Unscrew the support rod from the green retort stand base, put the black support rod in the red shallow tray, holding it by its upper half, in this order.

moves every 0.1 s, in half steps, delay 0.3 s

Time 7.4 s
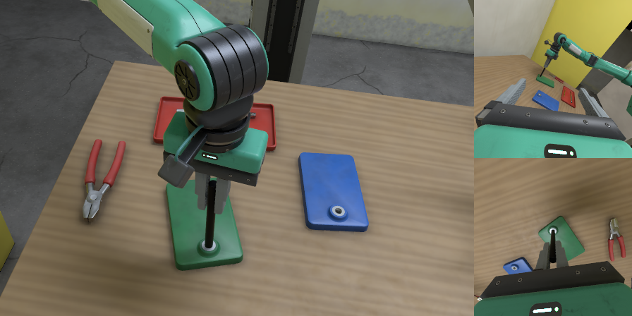C546 R500630347501600500401500517012e448578426 L607598369402508483482468593110e655636462

hold
hold
R500500504500500500500
hold
R498500504500500500515
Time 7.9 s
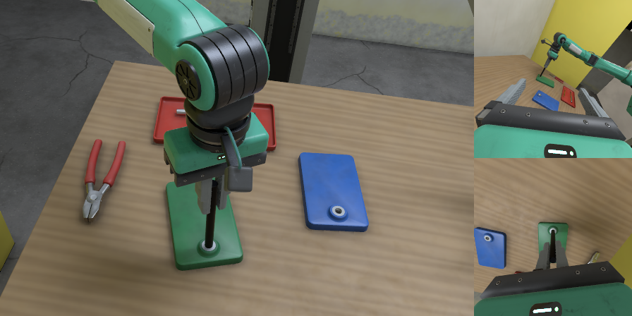C546 R500630347500600500408500460012e448576425 L607598369402508483482468593110e655636462

hold
R498500504
hold
R499498502500508500500
R499498502498548499500
R499498502498588499500
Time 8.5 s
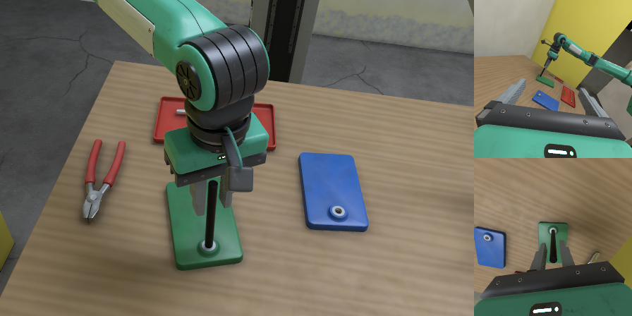C546 R500631347500600501409500460027e448577425 L607598369402508483482468593110e655636462

R498498504500608500500
R498498504500612500500
R499498502500612500500e509514500
R499498502500612500500
R501498503500612500500
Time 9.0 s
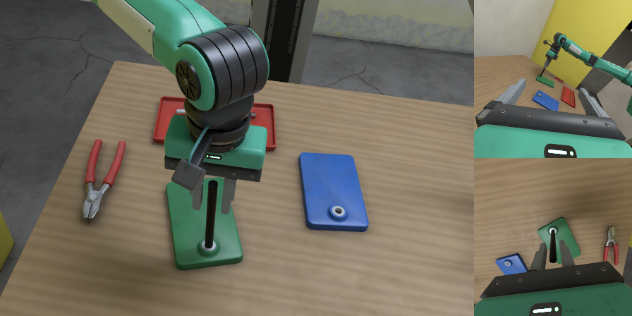C546 R500631347500600500403500523027e448577426 L607598369402508483482468593110e655636462

R499498502498612499500
R498498504498610499500
R498498504500612500500
R499496502500610500500
R499498502498612499500
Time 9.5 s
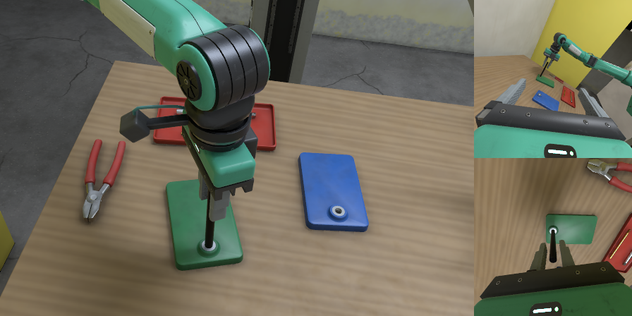C546 R500631347500600500472500596027e449580426 L607598369402508483482468593110e655636462

R499498502498612499500
R499498502500610500500e511514501
R501498503500610500500
R501498503500612500500
R499498502500612500500
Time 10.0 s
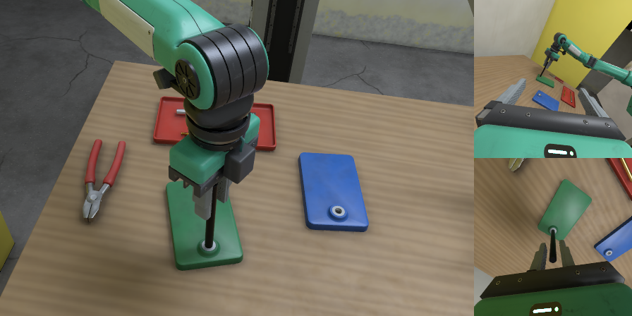C546 R500630347500600500568500573027e449582426 L607598369402508483482468593110e655636462

R498498504500612500500
R498498504500612500500
R499498502497610501500
R499498502497612501500e512516499
R498498504500610500500
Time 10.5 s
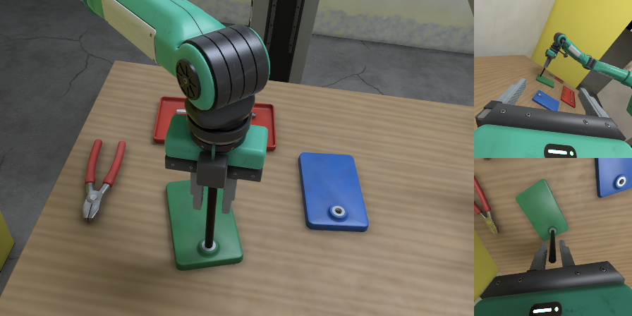C546 R500630347500600501597500478027e450585426 L607598369402508483482468593110e655636462

R498498504501612498500
R499498502498612499500
R499498502498612499500
R499498502500612500500
R499498502500610500500
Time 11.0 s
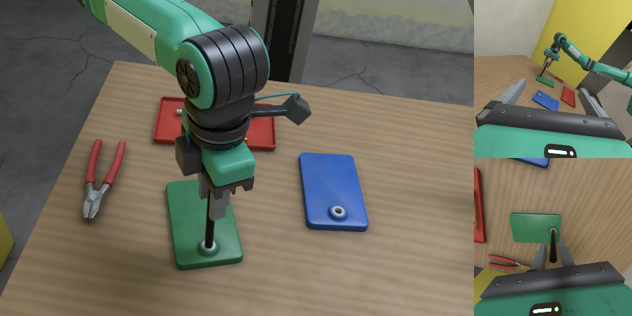C546 R500630347500600500530500405027e451588426 L607598369402508483482468593110e655636462

R501498503500604500500e518518500
R499496502500566500500
R498498504500524500500
hold
hold
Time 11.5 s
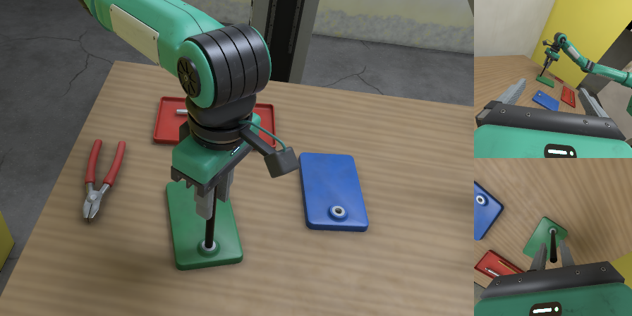C546 R500630347500600500437500422027e454592427 L607598369402508483482468593110e655636462

R499498502500498500474
hold
hold
hold
R498498504500492500500
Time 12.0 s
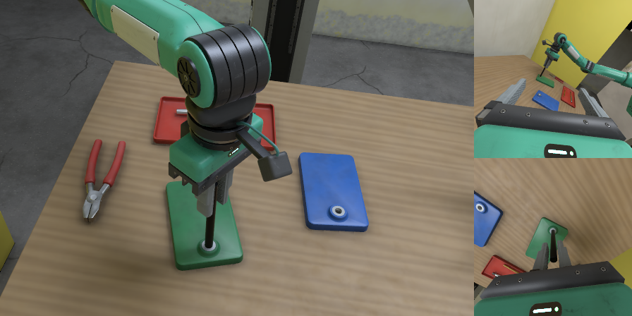C546 R500630347500600500434500425012e454593427 L607598369402508483482468593110e655636462

R498498504500454500500
R498498504500412500500
R498498504500394500500
R498498504500390500500
R499500502500390500500
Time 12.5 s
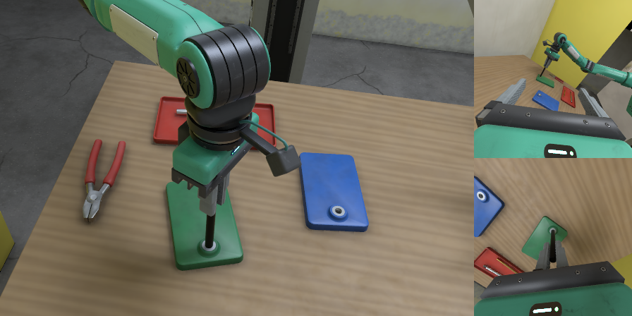C546 R500630347500600500454500411012e454592427 L607598369402508483482468593110e655636462

R499500502500388500500
R499500502500388500500
R499500502500388500500
R499500502500388500500
R499500502500388500500
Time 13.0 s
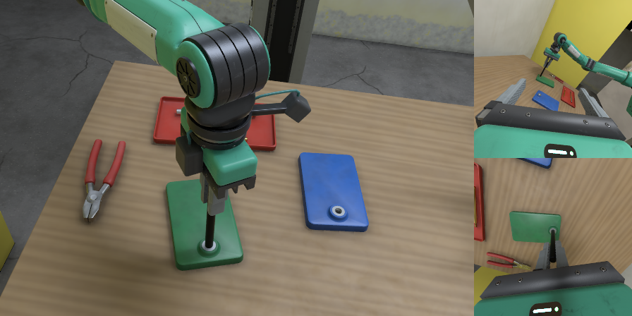C546 R500630347500600500553500415012e452588426 L607598369402508483482468593110e655636462

R499500502500390500500
R499500502500390500500
R499500502499388502500
R499500502499388502500
R499500502500388500500e509500495
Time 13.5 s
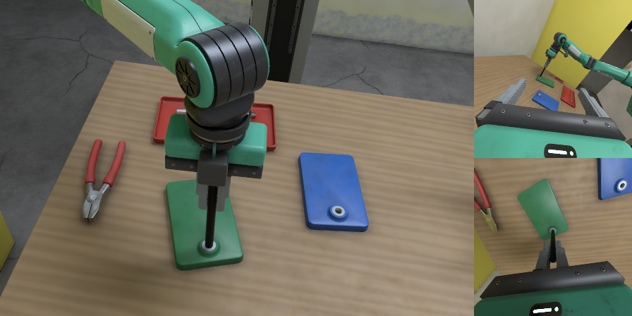C546 R500630347501600500600499502012e450584426 L607598369402508483482468593110e655636462

R499500502499390502500
R499500502499390502500
R501502503499388502500
R501502503499388502500
R501502503499390502500
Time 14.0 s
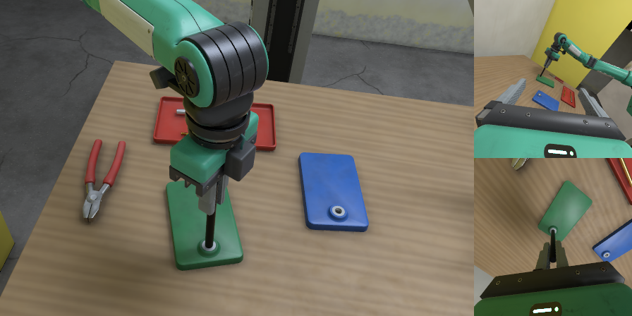C546 R500630347501600500548500588012e449582426 L607598369402508483482468593110e655636462

R501502503499388502500
R501502503499388502500
R500502504499388502500
R500502504499388502500
R500502504499388502500
